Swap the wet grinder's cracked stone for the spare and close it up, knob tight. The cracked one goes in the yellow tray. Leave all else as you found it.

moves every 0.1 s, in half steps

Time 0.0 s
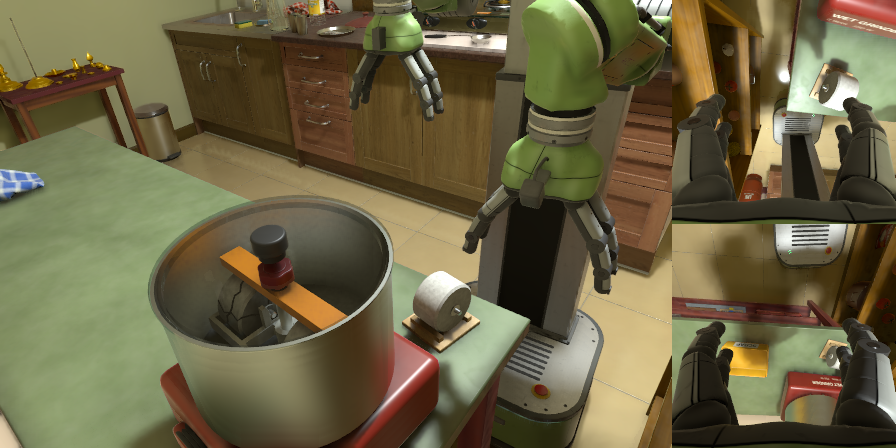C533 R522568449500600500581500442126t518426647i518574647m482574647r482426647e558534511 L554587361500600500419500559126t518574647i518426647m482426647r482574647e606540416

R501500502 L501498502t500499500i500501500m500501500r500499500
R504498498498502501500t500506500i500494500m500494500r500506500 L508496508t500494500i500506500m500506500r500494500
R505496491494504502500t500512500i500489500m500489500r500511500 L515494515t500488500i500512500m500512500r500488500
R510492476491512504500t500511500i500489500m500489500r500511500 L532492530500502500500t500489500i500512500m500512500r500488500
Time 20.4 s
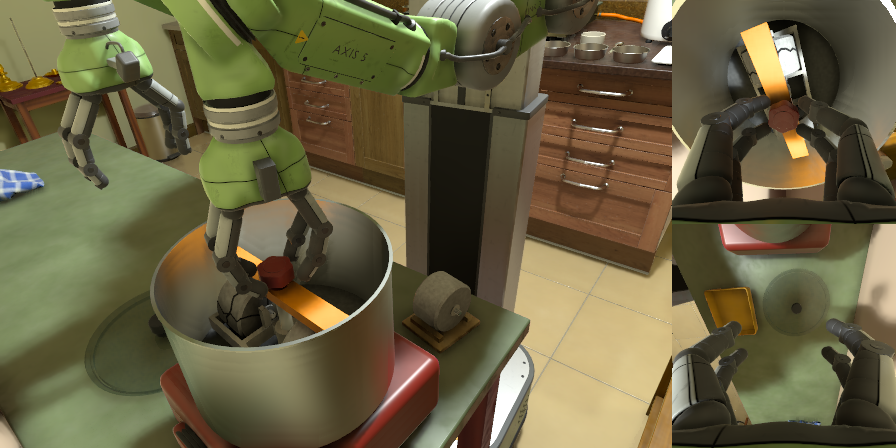C533 R434556386500600500429500430094t518445646i518555647m482555647r482446646e473521447 L480572344500600501594500534030t519523647i518477647m482477647r482523647e537532391

L501498502498606501500
L501498502500606500500
L502498504500606500500
L503498501500606500500
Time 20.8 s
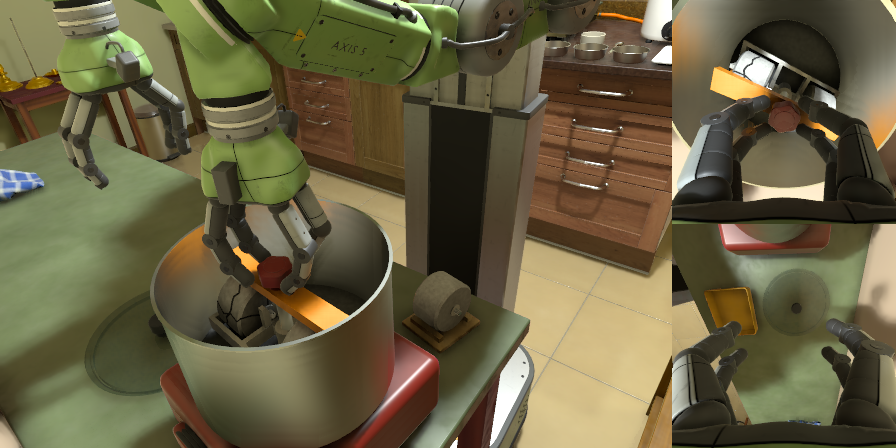C533 R434556386500600500429500430094t518445646i518555647m482555647r482446646e473521447 L480571344500600501594500465030t519523647i518477647m482477647r482523647e538528392

L503500501500606500500
L503498501500606500500
L501498502500606500500
L501498502500606500500
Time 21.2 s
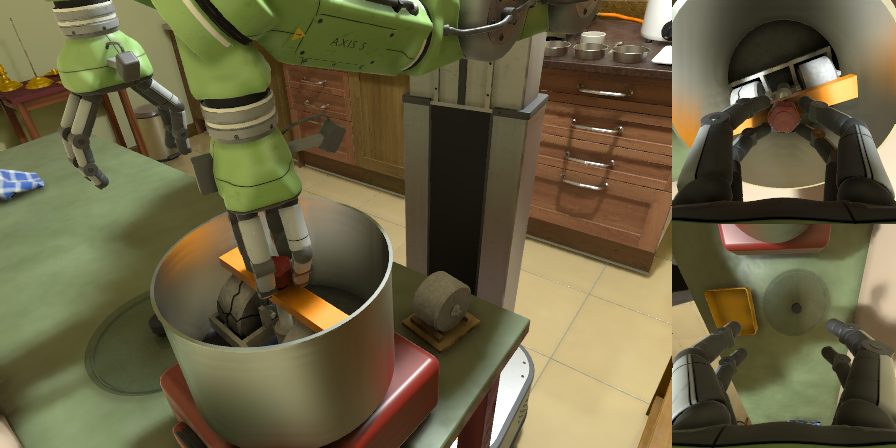C533 R434556386500600500429500430094t518445646i518555647m482555647r482446646e473521446 L480572344501600501531500405030t519523647i518477647m482477647r482523647e538524393

L503498503500606500500
L503498503500606500500
L501498502500606500500
L501498502499606503500
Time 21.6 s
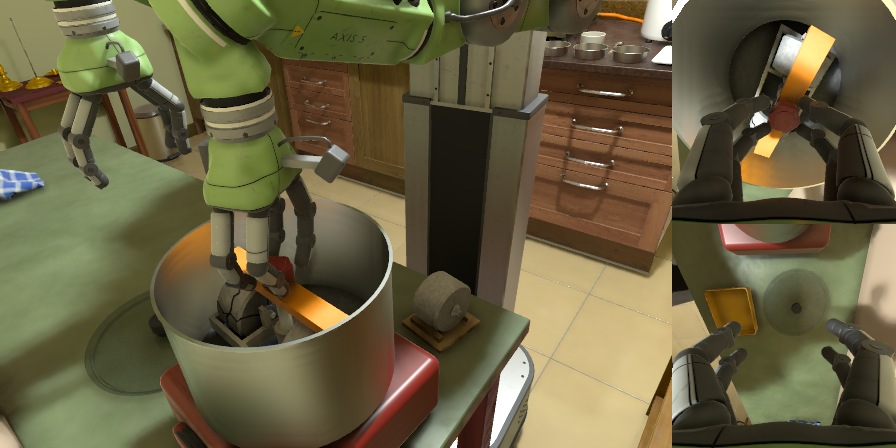C533 R434556386500600500429500430094t518445646i518555647m482555647r482446646e473521447 L480571344501600500453500411030t519523647i518477647m482477647r482523647e539520393

L503498501501606502500
L503500501500606500500
L503498501500606500500e500492500
L503498501498606501500e499502498
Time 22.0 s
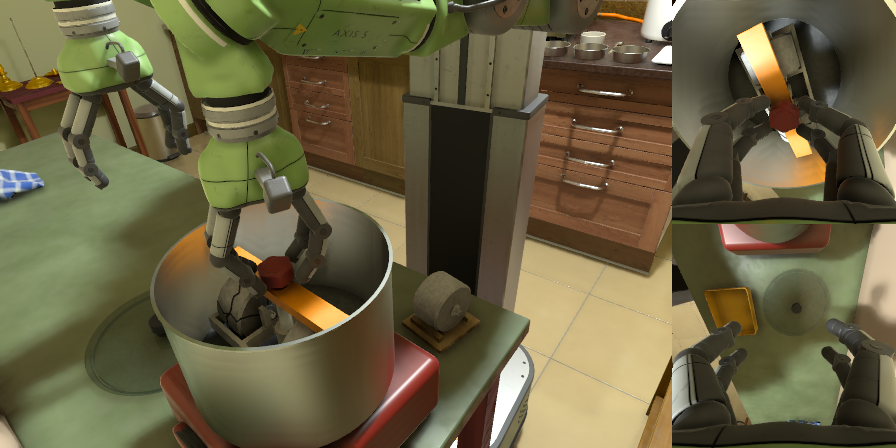C533 R434556386500600500429500430094t518445646i518555647m482555647r482446646e473521446 L480571344500600500407500462030t519523647i518477647m482477647r482523647e539517394

L503498501498606501500e499502498
L501498502500606500500e497500499
L502498504500606500500
L503500501500608500500e499500498
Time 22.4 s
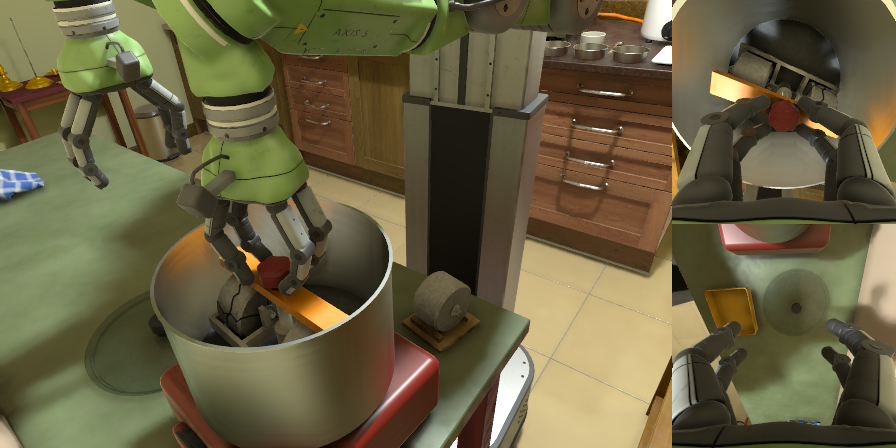C533 R434556386500600500429500430094t518445646i518555647m482555647r482446646e473521447 L480571344500600499413500549030t519523647i518477647m482477647r482523647e540517394

L503498501500606500500
L503498501500606500500t500497500i500504500m500503500r500497500
L501498502500608500500t500495500i500506500m500505500r500492500
L501500502500600500500t500495500m500505500r500495500
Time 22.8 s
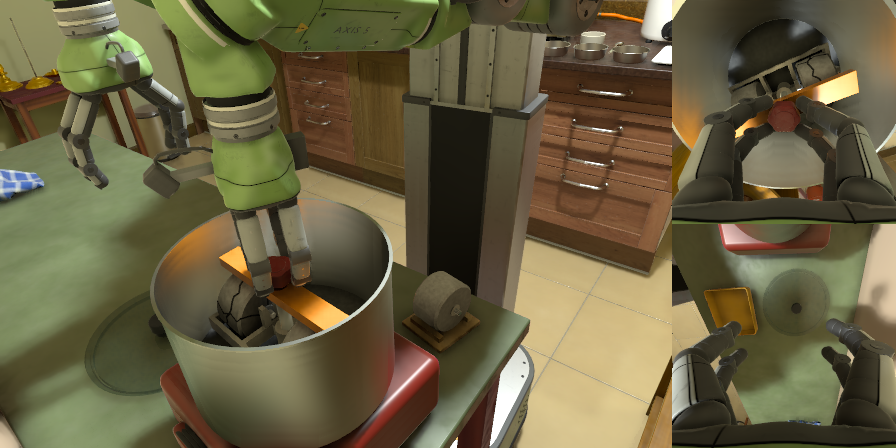C533 R434556386500600500429500430094t518445646i518555647m482555647r482446646e473521446 L480572344500600500474500597023t519519647i518481647m482480647r482519647e540515394

L502498504500562500500t500495500i500506500m500506500r500495500
L503498503t500495500i500506500m500506500r500495500
Lt500499499i500502499m500502499r500498499
L503498501500500500500t500496498i500508496m500507497r500493497
Lt500491496i500514494m500513494r500487495
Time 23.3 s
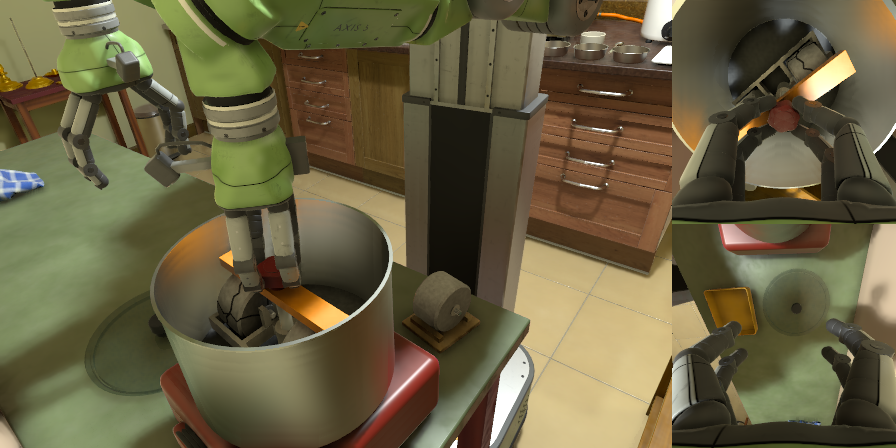C533 R434556386500600500429500430094t518445646i518555647m482555647r482446646e473521447 L480572344500600500493500600016t519516646i518484647m482483647r482516646e540514394

Lt500489496i500517493m500516494r500485494
Li500515494m500514494
hold
Lt499493497i500512495m500510496r500489495
L502496504t499495498i500509497m500508498r500491497
hold
Lm500508497
Li500510496m500509496
hold
L502496504500476500500e496510495
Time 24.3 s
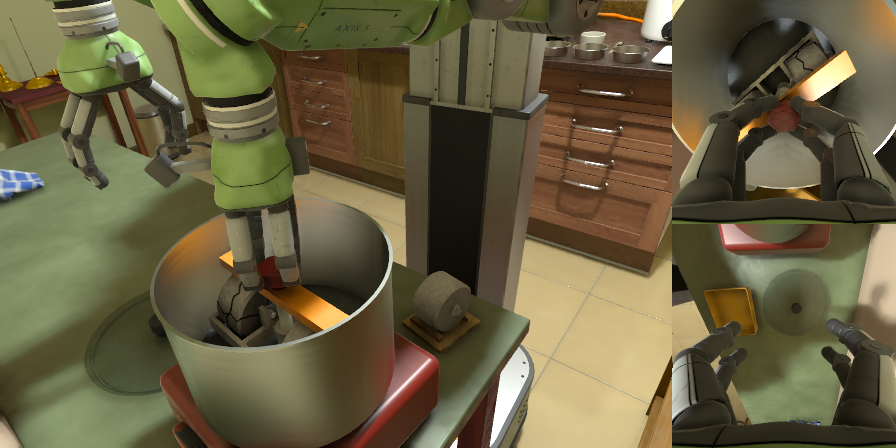C533 R434556386500600500429500430094t518445646i518555647m482555647r482446646e473521447 L480572344500600500492500600013t519514646i518485646m482485646r482514646e540514394

L502496504501434502500
L502496504501404502500
L503496503500394500500
L502496504500394500500t500493497i500512495m500512496r500489496
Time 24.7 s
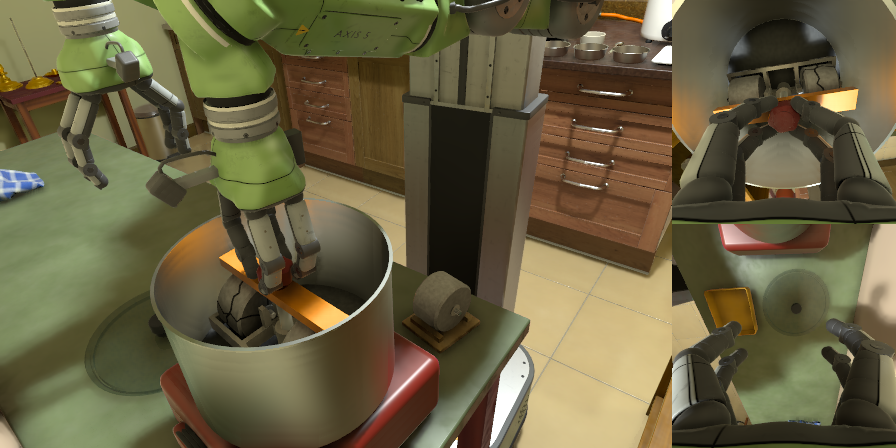C533 R434556385500600500429500430094t518445646i518555647m482555647r482446646e473521447 L480572344500600500435500576013t519514646i518485646m482485646r482514646e540518394

L502496504500394500500t500491496i500514494m500513495r500487494
L502496504500394500500i500515494m500514495
L502496504500394500500
L502494504500394500500m500513495
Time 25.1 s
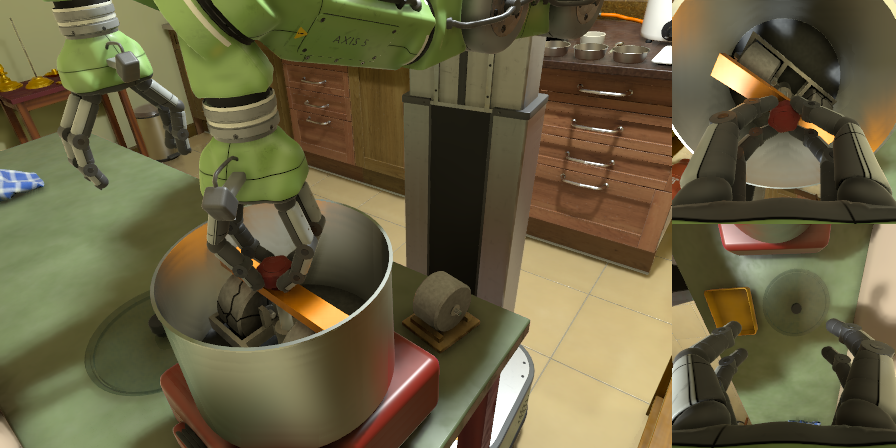C533 R434556386500600500429500430094t518445646i518555647m482555647r482446646e473521447 L480572344500600500400500507012t519514646i518486646m482486646r482514646e539523393

L502494504500392500500
L502494504500392500500m500512495
L502494504500394500500
L502494504500394500500
